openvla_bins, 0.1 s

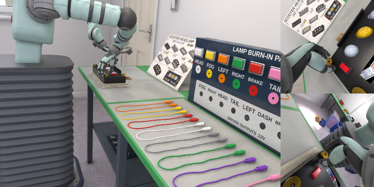R -179 -102 1269, -8 94 32, -76 15 -64, 33, tips 12 16 105, 18 61 105, 4 62 105. L -190 -187 1523, -8 95 31, -98 -2 -17, 34, tips 12 -16 104, 18 -62 105, 3 -62 105. Base. Camera 381, 7 -95 -31

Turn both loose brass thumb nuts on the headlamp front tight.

129 128 128 130 103 120 104 128 128 128 128 128 128 128 128 128 128 128 129 131 110 121 106 128 128 128 128 128 128 128 128 128 128 128 128
